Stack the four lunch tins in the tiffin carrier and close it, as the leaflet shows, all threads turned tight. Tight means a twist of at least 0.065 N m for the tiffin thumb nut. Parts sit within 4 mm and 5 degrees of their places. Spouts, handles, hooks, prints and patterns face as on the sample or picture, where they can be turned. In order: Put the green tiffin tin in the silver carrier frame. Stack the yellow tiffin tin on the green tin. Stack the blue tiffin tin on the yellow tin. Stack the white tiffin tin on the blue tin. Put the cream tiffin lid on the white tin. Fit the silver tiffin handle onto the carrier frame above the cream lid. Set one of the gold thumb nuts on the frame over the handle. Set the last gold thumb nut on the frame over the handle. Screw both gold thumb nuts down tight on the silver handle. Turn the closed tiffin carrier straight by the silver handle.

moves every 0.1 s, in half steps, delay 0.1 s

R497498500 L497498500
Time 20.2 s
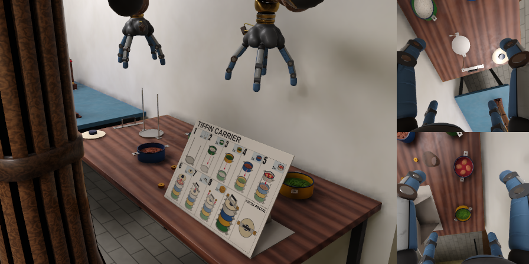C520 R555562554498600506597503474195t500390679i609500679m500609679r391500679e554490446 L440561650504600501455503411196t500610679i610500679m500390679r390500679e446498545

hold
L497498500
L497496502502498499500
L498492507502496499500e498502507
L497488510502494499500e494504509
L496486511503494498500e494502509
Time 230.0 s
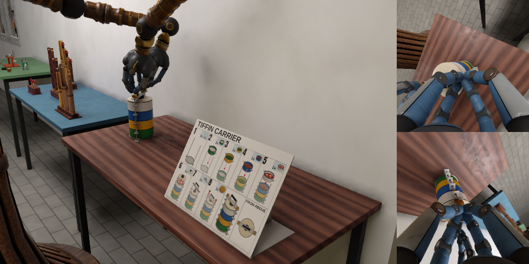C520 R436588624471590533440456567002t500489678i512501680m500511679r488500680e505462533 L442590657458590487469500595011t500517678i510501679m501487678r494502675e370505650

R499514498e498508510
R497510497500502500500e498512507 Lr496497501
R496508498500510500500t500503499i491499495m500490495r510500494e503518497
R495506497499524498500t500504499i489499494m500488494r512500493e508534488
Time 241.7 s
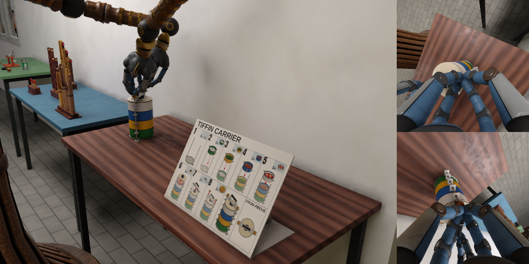C520 R436589624474590535448456574000t500492677i510502679m499510679r488500680e506466531 L442591656458590486469500595011t500517678i510500679m500487678r494501674e370504650

R496506498502554499500
R494506499500560497500r521500487
R494504502502564499500t500509495i480498488m501480488r522500487
R495504504502566499500
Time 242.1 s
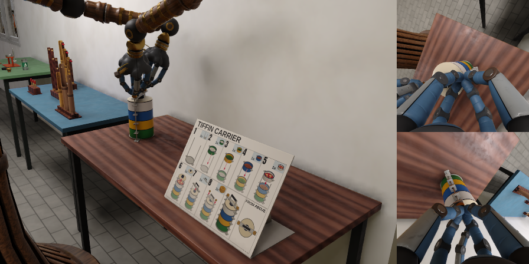C520 R436589624489590542478457587000t500492677i510502679m499510679r488500680e508480526 L442591656458590487469500595011t500517678i510500679m500487678r494501674e370504650

R495504504502566499500e481582515
R495504504502566499500
R495504504502566499500e470570535
R495504504502566499500
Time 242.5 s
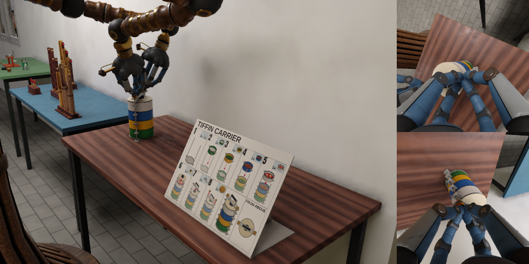C520 R436589624512590542527457586000t500492677i510502679m499510679r488500680e504500529 L442591656458590487469500595011t500517678i510500679m500487678r494501674e370504650

R497504505500564497500e462562545
R498504504500564497500e457556548
R498504504502566499500e456552547
R498504504502558499500
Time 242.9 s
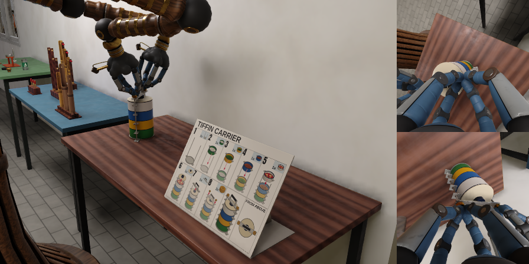C520 R436589624530590531563457565000t500492677i510502679m499510679r488500680e495512539 L442591656458590487469500595011t500517678i510500679m500487678r494501674e370504650

R498504504502548499500
R500504503502530499500
hold
hold
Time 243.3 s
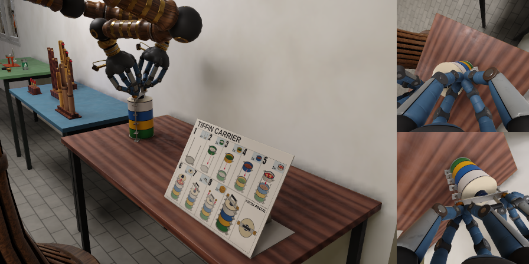C520 R436589624536590524576457549000t500492677i510502679m498510679r488500680e491518543 L442591656458590486469500595011t500517678i510500679m500487678r494501674e370504650

hold
R501504502502516499500e489508512
R500504503502530499500
R500504503500536500500e474522522
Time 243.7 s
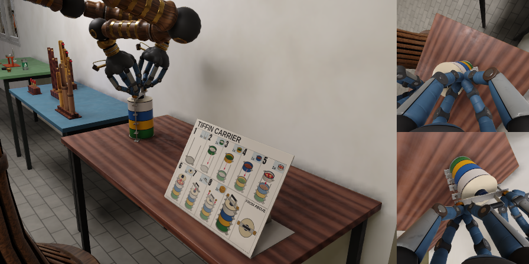C520 R436589624539590520580456541000t500492677i510502679m498510679r488500680e489519545 L442591656458590487469500595011t500517678i510500679m500487678r494501674e370504650

R501504504500534500500e479506525
R501504502502522499500
R501504502
hold
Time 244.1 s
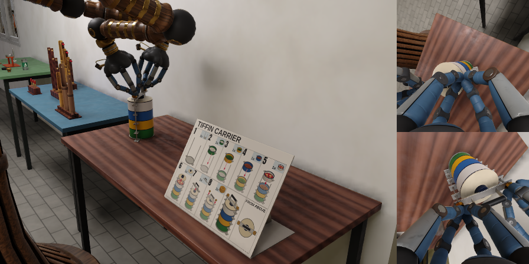C520 R436589624541590513585456528000t500492677i510502679m498510679r488500680e486520548 L442591656458590486469500595011t500517678i510500679m500487679r494501674e370504650

hold
R501494502e504484507
R501484502e509470511
R500484500500494500500e512466508
R500490497500484500500e517464499
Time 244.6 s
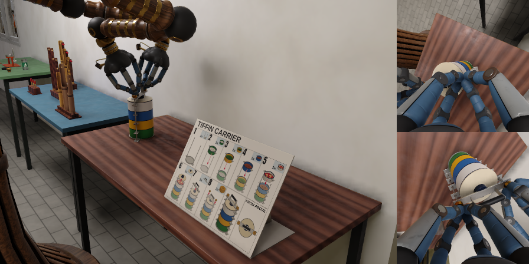C520 R436588624542590514585456528000t500492677i510501679m499510679r488500680e487517550 L442591657458590486469500595011t500517678i510500679m501487678r494501674e370504650

R502496496500458500500e532456482
R502498496500432500500e547462453
R503498495501412502500
R503498495501400502500e562442421
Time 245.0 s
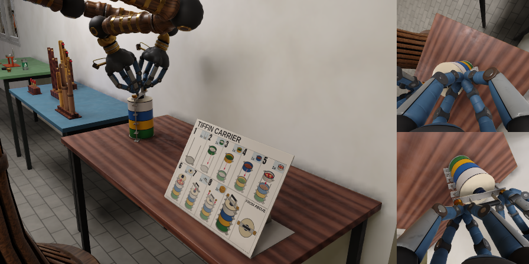C520 R436587625533590528568456559000t500492677i510501679m499510679r488500680e496506542 L442591657458590486469500595011t500517678i510500679m501487679r494501674e370504650

R503498495500400500500t500504498i488499493m501488494r514500493e560424425
R505498496501404502500t500499500i494499497m501495497r507501496e547416435
R503498497500410503500m500495497r507501496
R503498497500418503500
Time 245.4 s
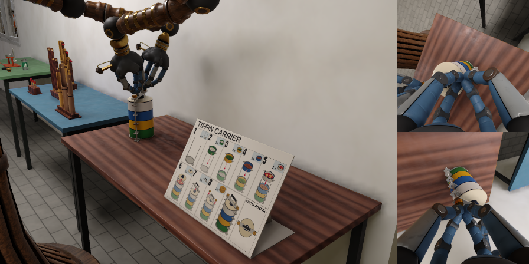C520 R436587624506590543511456589001t500490678i511501680m499510680r488499681e507488528 L442591656458590486469500595011t500517678i510500679m501487679r494501674e370504650

R503498500500426503500i494500496e511412491
R503496503500436503500
R501496504501446502500
R501498502500452500500e484428534
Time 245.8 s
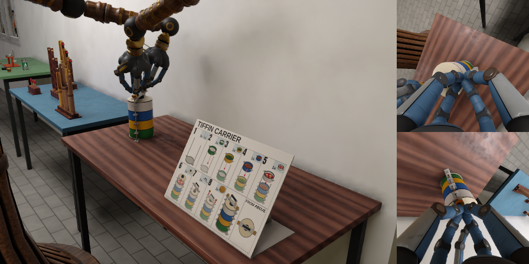C520 R436587624483590540464456583001t500490678i512501680m499511680r487499680e508471528 L442591656458590486469500595011t500517678i510500679m501487679r494501674e370504650

R500498500498454501500m501495497
R500500503498460501500
R500506503500468500500r507501496e486480527
R498512501500482500500i494499497
